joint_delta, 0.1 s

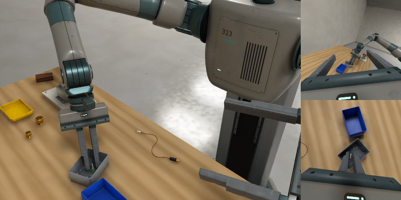R joints -66 138 49 114 -83 42 3, 595 -179 25, 17 29 -94, 87 -49 0, 17. L joints 40 43 -6 114 -66 65 -5, 572 179 312, 24 -97 -7, -88 -25 41, 128. Torso joints 591. Camera 939 347 647, -62 -55 -56, -66 75 0

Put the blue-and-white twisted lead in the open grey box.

R519494505505521514490500
